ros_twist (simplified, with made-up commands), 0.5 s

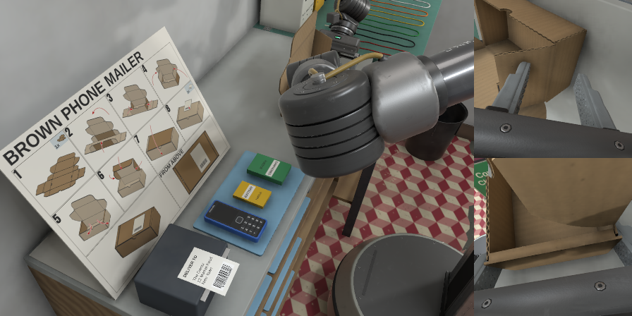R 474 -95 877, 2 74 -67, 100 -3 0, 105. L 453 106 933, 22 -66 -72, 11 75 -65, 50. Base. Camera 281 895 1524, 29 -65 -70, -90 -43 2

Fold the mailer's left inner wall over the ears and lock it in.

right_twist: {linear: {x: -0.001, y: 0.000, z: -0.001}, angular: {x: -0.01, y: 0.00, z: 0.00}}
right_gripper: {position: 0.110}
left_twist: {linear: {x: -0.003, y: -0.050, z: -0.045}, angular: {x: 0.57, y: 0.01, z: 0.07}}
left_gripper: {position: 0.041}
cmd_vel: {linear: {x: 0.000, y: 0.000}, angular: {z: 0.000}}
